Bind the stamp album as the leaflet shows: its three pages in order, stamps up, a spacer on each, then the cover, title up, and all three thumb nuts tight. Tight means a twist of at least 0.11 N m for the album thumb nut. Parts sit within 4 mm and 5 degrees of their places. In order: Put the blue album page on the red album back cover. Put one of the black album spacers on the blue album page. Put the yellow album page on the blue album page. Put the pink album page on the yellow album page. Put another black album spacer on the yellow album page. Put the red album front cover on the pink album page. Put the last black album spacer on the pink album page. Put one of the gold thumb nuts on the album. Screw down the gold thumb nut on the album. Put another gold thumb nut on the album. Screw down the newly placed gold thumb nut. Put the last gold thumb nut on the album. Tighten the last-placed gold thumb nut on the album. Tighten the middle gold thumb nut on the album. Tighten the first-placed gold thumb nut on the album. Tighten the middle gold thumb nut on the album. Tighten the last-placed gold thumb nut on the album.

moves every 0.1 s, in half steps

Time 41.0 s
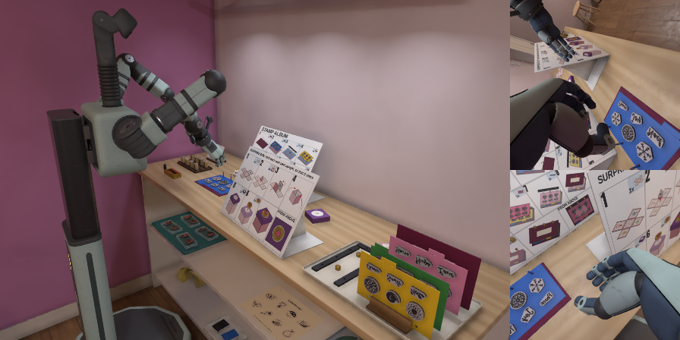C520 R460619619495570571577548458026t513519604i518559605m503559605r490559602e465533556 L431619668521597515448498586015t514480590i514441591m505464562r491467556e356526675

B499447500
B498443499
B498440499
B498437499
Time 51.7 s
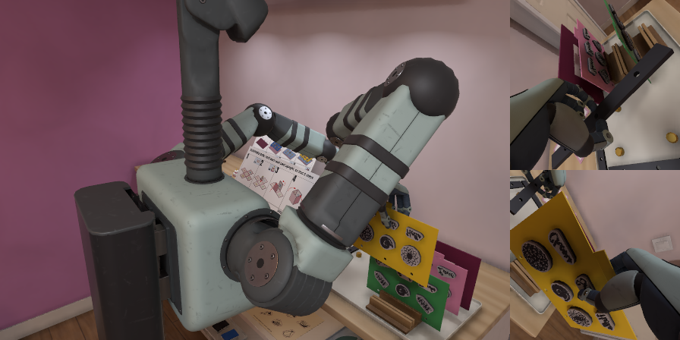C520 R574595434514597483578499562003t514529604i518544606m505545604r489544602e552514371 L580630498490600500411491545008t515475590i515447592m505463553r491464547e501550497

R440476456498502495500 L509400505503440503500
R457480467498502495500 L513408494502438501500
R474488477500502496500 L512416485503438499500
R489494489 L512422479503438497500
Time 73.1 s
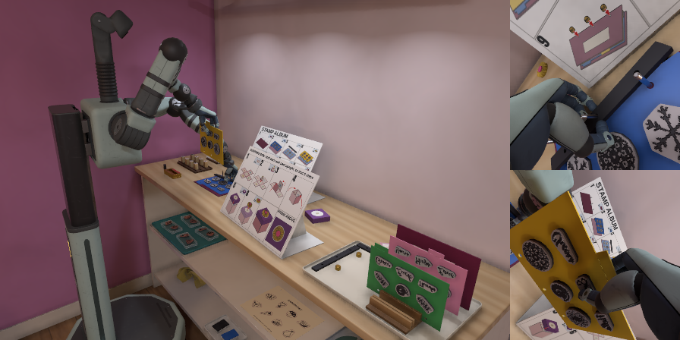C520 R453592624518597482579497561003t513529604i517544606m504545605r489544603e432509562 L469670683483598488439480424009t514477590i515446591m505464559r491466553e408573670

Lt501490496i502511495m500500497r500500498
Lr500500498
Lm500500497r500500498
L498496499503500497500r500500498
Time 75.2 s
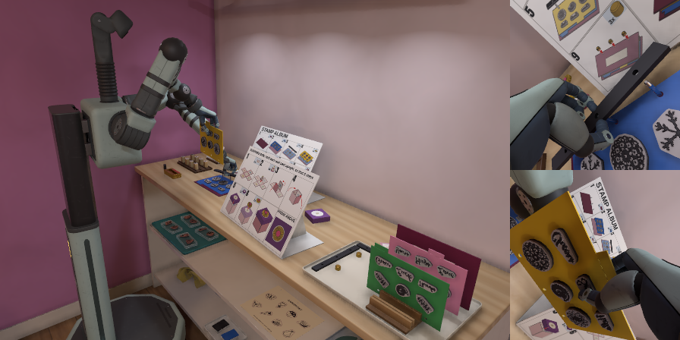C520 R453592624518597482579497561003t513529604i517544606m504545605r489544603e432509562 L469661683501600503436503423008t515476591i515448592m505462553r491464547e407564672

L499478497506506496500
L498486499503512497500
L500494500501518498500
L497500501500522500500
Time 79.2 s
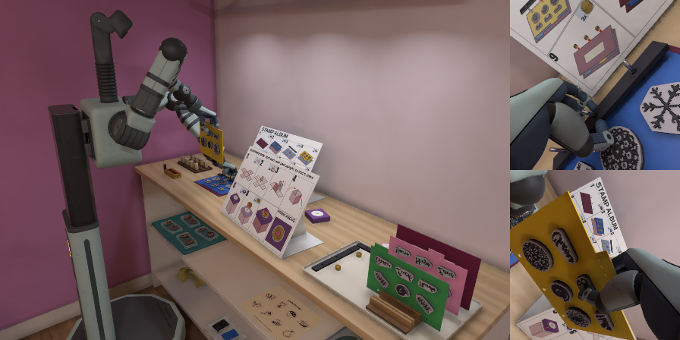C520 R453592624518597482579497561003t513529604i517544606m504545605r489544603e433509562 L470669683504600504421505440009t515476589i515446592m505462553r491464547e405567675

Lt500504501i500497499
Rt502530485i498477488m500493496r501494498 Lt499506502i500496500
Lt499506502
Lt499506502
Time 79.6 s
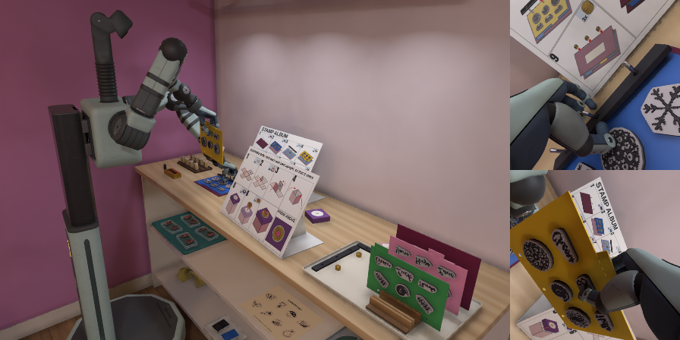C520 R453592624518597482579497561003t513529604i518544606m504545605r489543603e432509562 L470668683504600504421505439014t514479589i515442592m505462553r491464547e405567675

hold
Lt500505502
hold
Lt500505502
L493502497
L493482495
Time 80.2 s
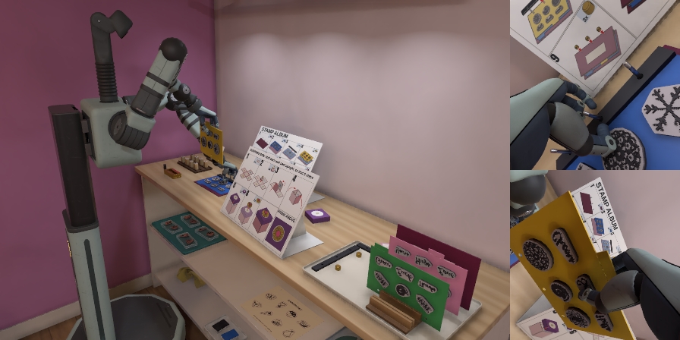C520 R453592624518597482579497561003t513529604i518544606m504544605r489543603e432509562 L470668683504600504421505439017t514481590i515442592m505462553r491464547e405566675

L495458496500502500500e489470511
L497428501501506498500t500499500i500499500m500501502r500501502
Rr501493497 L491416507503512499500t500496499m500500505r500501504
L480420520508530501500t500496499m500500506r500501504
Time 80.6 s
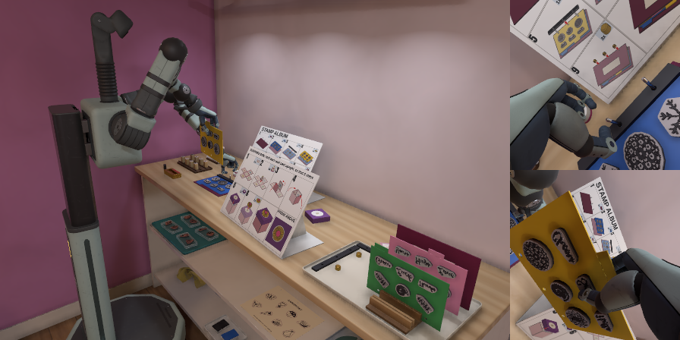C520 R453592624518597482579497561003t513529604i518544606m504544605r489543603e432509562 L469656683504600504418506443018t514483591i515441592m505463555r491465549e402556678

L468434535512550502500i499500499m500500505r500501505
R500504506505504504500 L462446543513560500500m500500505r500501504
R503508514512508509500 L462454545513562500500t500499500r500501503
R508514518518514515500 L462464543513562500500m500500502r500500502
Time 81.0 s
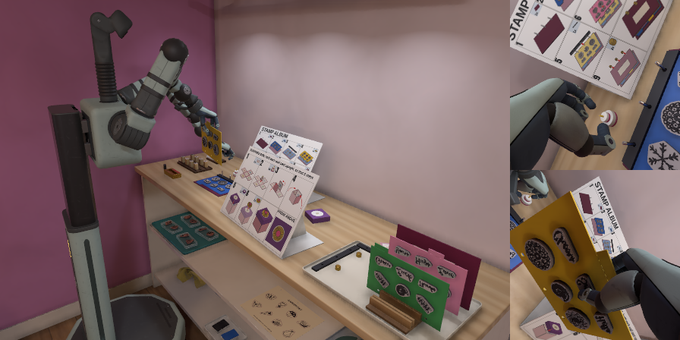C520 R454592625514598485581497559003t513529604i518545606m504544605r488542603e434510562 L462644692507599511402509480015t514480590i514441591m505463561r491466554e390543687

R511520521521516519500 L463474542513562500500
R514522525525518520500 L463486542513562500500
R514522526526520521500 L462492543513562500500
R512522526526520521500 L462496543515562501500e466516532
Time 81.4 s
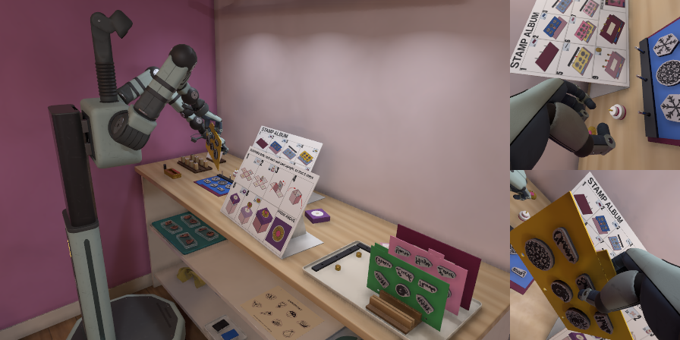C520 R456597631499600501588500547003t513529604i518545606m504544605r488542603e441515561 L455640701512598516404508525015t514480590i514441591m505463562r491466555e379541695

R510524525526520521500 L462496543515560501500
R511524523526520521500 L460496543512560502500
R511524523526520521500 L463496542512560502500
R509524522528520521500 L464496540513558500500
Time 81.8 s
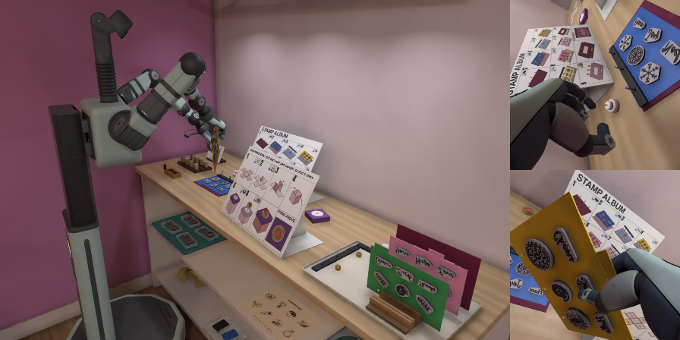C520 R458602637485597521594507534003t513529604i518545606m504544605r488542603e448521560 L447640711519596518424503564015t514480590i514441591m505463562r491466555e375544700

R509526522528520521500 L467496537513554500500
R507526522526520521500 L472496528510542502500
R505526521526520521500 L482498519506530500500
R506524519526522521500 L490498509
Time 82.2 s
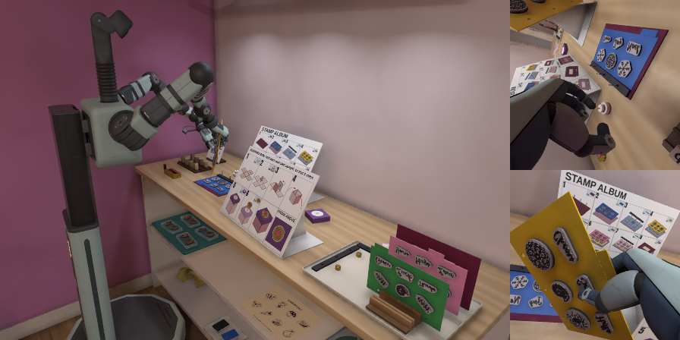C520 R459608644476587542596516522003t513529604i518545606m504544605r488542603e455528559 L442639717525595518448498585015t514480590i514441591m505463562r491466555e374548702

R506526519525522520500e533546497 L496498500502504501500
R504526518525522520500t500530485r502493497
R502526518526522521500
R502524518526522521500
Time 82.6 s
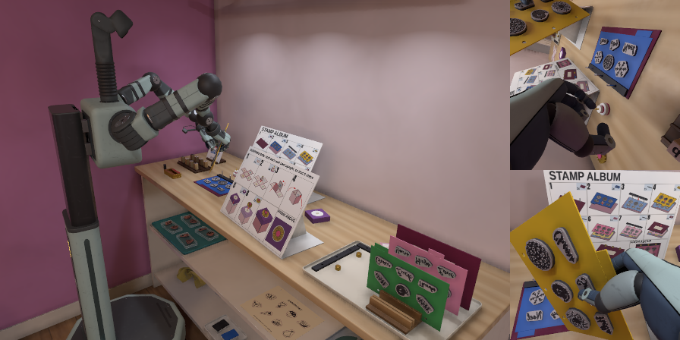C520 R461613649472574561596528510003t513529604i518545606m504544605r489542603e461537559 L442639718525595518450497586015t514480590i514441591m505463562r491466555e374548702

R499524519525522520500
R497526518525522520500
R497526518525524520500
R498526516525524520500
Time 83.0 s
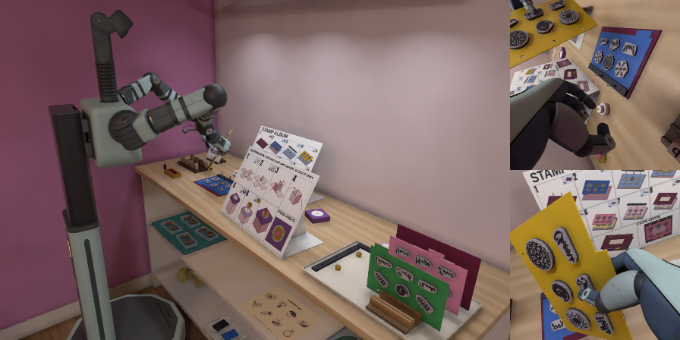C520 R461618654474557578591541501003t513529604i518545606m504544605r489542603e465546560 L442639718525595518449497586015t514480590i514441591m505463562r491466555e374548702

R496524516525524520500
R494524515523524519500
R492524514522524521500
R491526514522526521500
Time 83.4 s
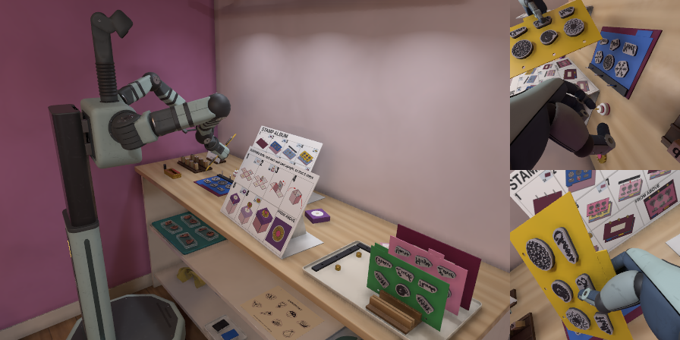C520 R460623658481540590584554493003t513529604i518545606m504544605r489542603e467554562 L442639718525595518449497586015t514480590i514441591m505463562r491466555e374548702

R491526514520526520500
R488526515520526520500
R489524513518528520500
R487524512518528522500
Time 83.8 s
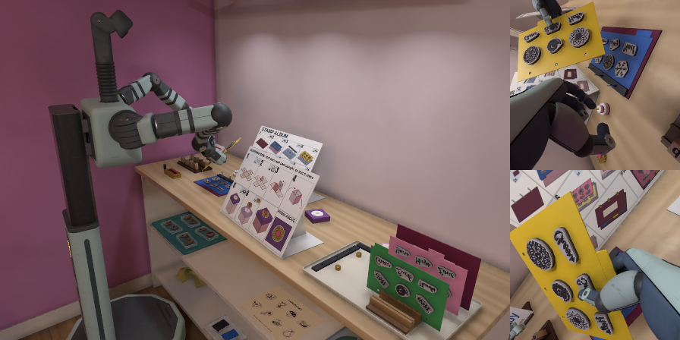C520 R459628661495525597572568486003t513529604i518545606m504544605r489542603e468563567 L442639718525595518449497586015t514480590i514441591m505463562r491466555e374548702

R488524510517528523500
R486524510515528523500
R486520510513528522500
R484518509512528524500e493548525
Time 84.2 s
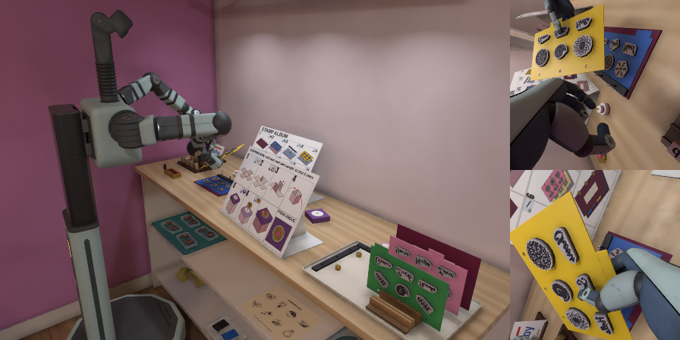C520 R457632664510515598558579482003t513529604i518545606m504544605r489542603e467571573 L442639718525595518449497586015t514480590i514441591m505463562r491466555e374548702

R485518507512528526500
R485518505510528525500
R485514505510528525500
R483512504510528525500
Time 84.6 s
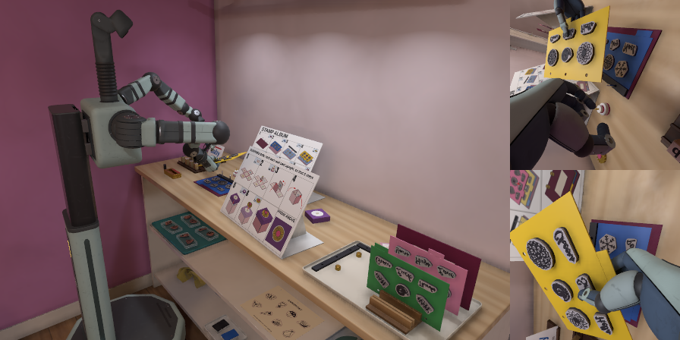C520 R455637666529511595536591478003t513529604i518545606m504544605r489542603e465581578 L442639718525595518449497586015t514480590i514441591m505463562r491466555e374548702

R483512504507528526500
R486510503507528526500
R486510503507528528500t499530485i497476487m500495497r502493496
R487508501507528528500
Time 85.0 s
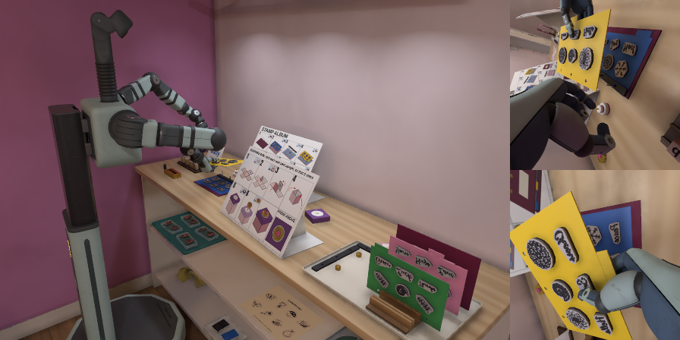C520 R452639667546513588513597479003t513529604i518545606m503544605r489541603e461588583 L442639718525595518449497586015t514480590i514441591m505463562r491466555e374548702

R489512502507526528500
R489526502506524524500
R491542501504518518500
R494548498502510511500r501494497
